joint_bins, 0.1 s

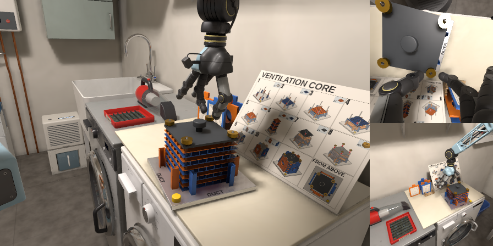R joints 31 27 24 108 -14 48 -74, 660 -135 189, 0 1 -100, 29 96 1, 34, tips 0 -30 176, 30 125 157, 0 28 178, -30 124 157. Torso joints 530. Base. Camera 92 -519 402, 71 60 -36, 65 -76 3

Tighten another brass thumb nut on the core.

127 129 127 129 127 126 129 58 128 128 128 128 128 128 128 128 128 128 128 128 128 128 128 128
